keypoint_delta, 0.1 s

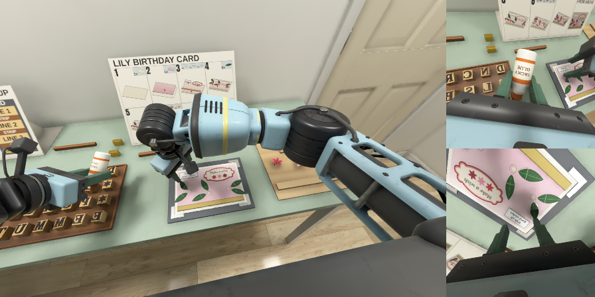R -124 436 287, 5 99 13, -52 14 -84, 51. L -321 368 235, 20 66 72, 96 -1 -27, 33. Base. Head -10 49. Camera 478, 0 76 66, 100 0 0

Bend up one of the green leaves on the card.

R511499494500500500500500500 L500500500491499502509499497 B500500500 E501500
